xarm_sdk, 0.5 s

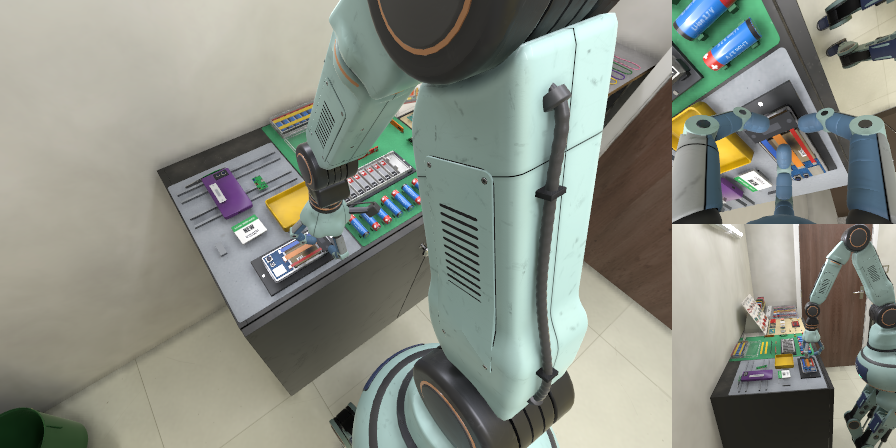R 349 -24 42, 6 0 -100, -50 87 -3, 35, tips 0 -26 132, 22 13 133, -22 13 132. Camera 30 169 643, 47 -33 -82, -57 -82 0
arm.set_servo_cartesian([349.4, -23.9, 41.8, -178.4, 3.2, -149.9])
arm.set_gripper_position(211)
arm.move_thumb(0.0, -26.0, 132.2)
arm.move_index(22.0, 12.9, 132.8)
arm.move_middle(-21.9, 12.8, 132.3)

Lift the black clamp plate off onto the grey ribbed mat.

arm.set_servo_cartesian([349.9, -24.6, 25.8, -178.4, 3.2, -150.0])
arm.set_gripper_position(212)
arm.move_thumb(0.0, -25.9, 132.2)
arm.move_index(22.2, 13.1, 132.9)
arm.move_middle(-22.0, 12.9, 132.2)
